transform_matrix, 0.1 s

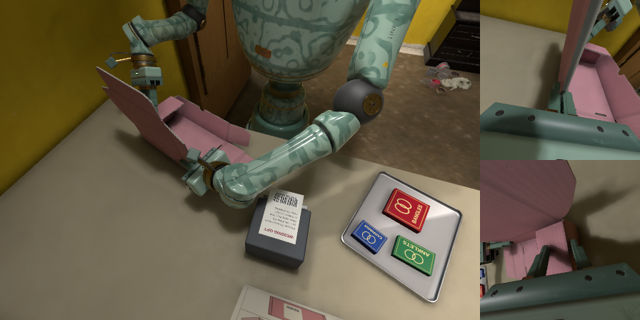R 471 -171 84, 45 40 -80, 8 -91 -41, 42. L 512 42 58, 5 -92 -39, -100 -8 5, 2. Base. Camera 664 402 546, -42 -42 -81, -68 73 -3
right matrix: 0.889 0.079 0.451 0.471 -0.123 -0.908 0.401 -0.171 0.441 -0.412 -0.797 0.084; gripper: 0.042
left matrix: 0.079 -0.996 0.048 0.512 -0.387 -0.075 -0.919 0.042 0.919 0.054 -0.391 0.058; gripper: 0.002
base: 0.000 0.000 0.000

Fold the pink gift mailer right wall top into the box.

right matrix: 0.889 0.079 0.451 0.470 -0.025 -0.975 0.222 -0.168 0.457 -0.208 -0.865 0.057; gripper: 0.046
left matrix: 0.081 -0.996 0.041 0.513 -0.403 -0.070 -0.912 0.040 0.912 0.057 -0.407 0.058; gripper: 0.000
base: 0.000 0.000 -0.001
